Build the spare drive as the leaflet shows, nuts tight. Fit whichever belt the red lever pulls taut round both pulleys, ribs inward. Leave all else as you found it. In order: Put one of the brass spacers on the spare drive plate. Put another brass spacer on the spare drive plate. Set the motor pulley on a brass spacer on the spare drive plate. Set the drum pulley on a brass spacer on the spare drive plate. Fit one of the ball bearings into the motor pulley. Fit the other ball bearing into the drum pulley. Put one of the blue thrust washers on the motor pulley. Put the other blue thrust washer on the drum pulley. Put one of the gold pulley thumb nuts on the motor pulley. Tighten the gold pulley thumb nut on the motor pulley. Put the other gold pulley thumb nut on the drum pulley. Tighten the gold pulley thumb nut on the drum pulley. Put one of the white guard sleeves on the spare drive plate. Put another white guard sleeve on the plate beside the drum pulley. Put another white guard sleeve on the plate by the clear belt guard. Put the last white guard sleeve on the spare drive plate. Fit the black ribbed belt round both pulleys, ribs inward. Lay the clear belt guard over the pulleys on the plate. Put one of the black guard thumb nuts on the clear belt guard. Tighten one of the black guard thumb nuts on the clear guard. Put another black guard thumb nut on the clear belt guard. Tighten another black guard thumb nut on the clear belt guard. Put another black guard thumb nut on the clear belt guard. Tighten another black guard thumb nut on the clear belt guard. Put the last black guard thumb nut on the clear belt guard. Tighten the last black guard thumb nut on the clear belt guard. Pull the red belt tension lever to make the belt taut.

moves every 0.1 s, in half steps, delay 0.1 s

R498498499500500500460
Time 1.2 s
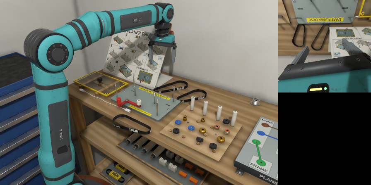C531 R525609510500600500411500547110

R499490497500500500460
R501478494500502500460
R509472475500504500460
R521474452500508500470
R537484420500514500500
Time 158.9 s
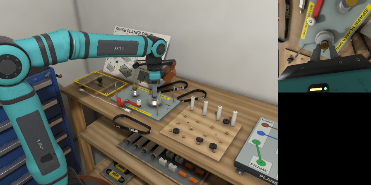C531 R513636472500600500511500599027

R500498500499652497500
R498498499499652497500
R498498499498652499500
R498498499500654500500
R498498499500654500500
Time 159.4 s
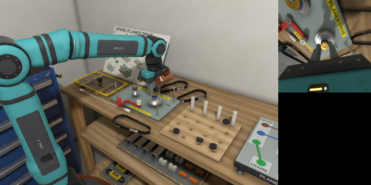C531 R513636472500600499594500533027

R498498499501654498500
R498498499501652498500
R498498499501620498500
R498498499500576500500
hold
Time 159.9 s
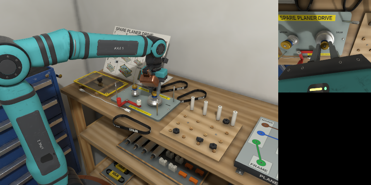C531 R513636472500600500584500446027

R498498499500512500500
hold
hold
R498498499500496500512
R498498499500486500500
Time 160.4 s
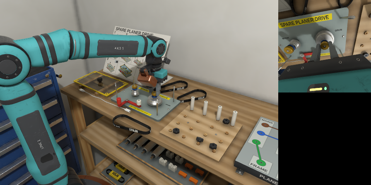C531 R513636472500600500581500442027

R498498499500448500500
R498498499500406500500
R498498499500370500500
R498498499500354500500
R498498499500348500500
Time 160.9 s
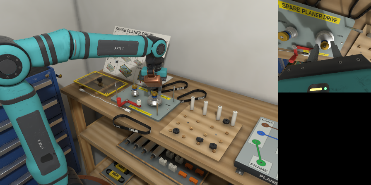C531 R513636472500600500599500487039

R498498499500348500500
R498498499500346500500
R498498499500346500500
R498498499500346500500
R498498499500348500500
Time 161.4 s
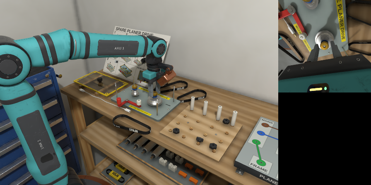C531 R513636472500600499554501584039

R498496499500348500500
R498496499500348500500
R498496499500346500500
R498498499500346500500
R498498499500346500500
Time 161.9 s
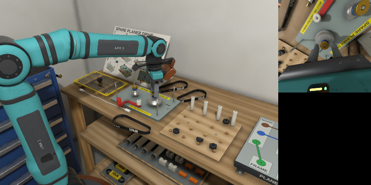C531 R513636472500600499466501594039

R498498499500346500500
R498498499500346500500
R498498499500346500500
R498498499500348500500
R499498497499348502500
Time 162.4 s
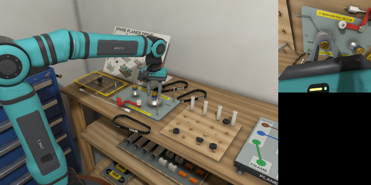C531 R513636472501600499402501518039

R499498497499348502500
R498498499499346502500
R498498499499346502500
R498496499500346500500
R498496499500348500500
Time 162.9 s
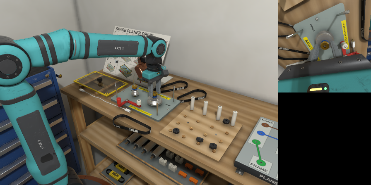C531 R513636472500600500442500419039

R498498499500348500500
R498498499500348500500
R498498499499380502500
R498498499500424500500
hold
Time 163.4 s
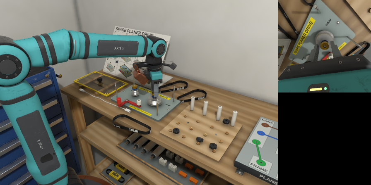C531 R513636472500600500523500403039

R498498499500488500500
hold
hold
R498498499500504500461
R498498499500516500500
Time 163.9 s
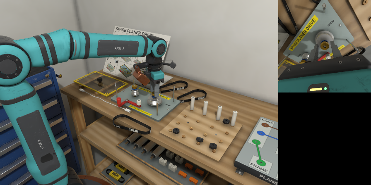C531 R513636472500600500532500405039

R498498499500554500500
R498498499500596500500
R498498499500630500500
R498498499501646498500
R498498499501650498500
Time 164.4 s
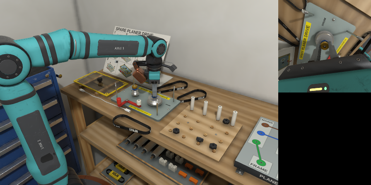C531 R513636472500600500483500401025

R498498499501652498500
R497498501501652498500
R497498501501654498500
R497498501501654498500
R497498501501654498500
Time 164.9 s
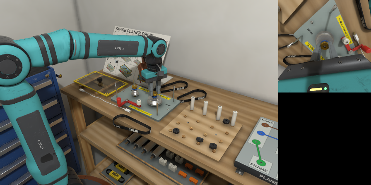C531 R513636472500600500407500463025

R499498502501654498500
R499498502501652498500
R500498500501652498500
R500498500501652498500
R500498500501654498500
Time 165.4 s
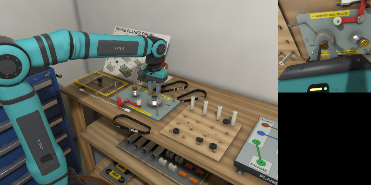C531 R513636472500600500427500568025

R500498500501654498500
R500498500499654497500
R500498500498654499500
R500498500498654499500
R500498500500654500500
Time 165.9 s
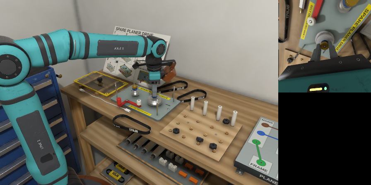C531 R513636472500600500521500598025

R500498500498654499500
R500498500498652499500
R501498498498652499500
R501498498500652500500
R499498497500654500500
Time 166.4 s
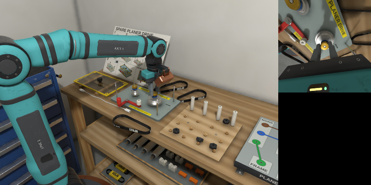C531 R513636472500600500591500542025

R499498497500654500500
R499498497500652500500
R499498497500620500500
R498498499500576500500
hold
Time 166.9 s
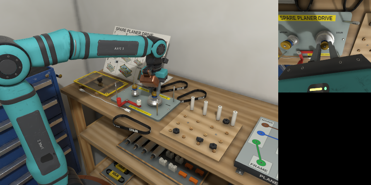C531 R513636472500600500584500446025

hold
hold
hold
R498498499500496500514
R498498499500486500500
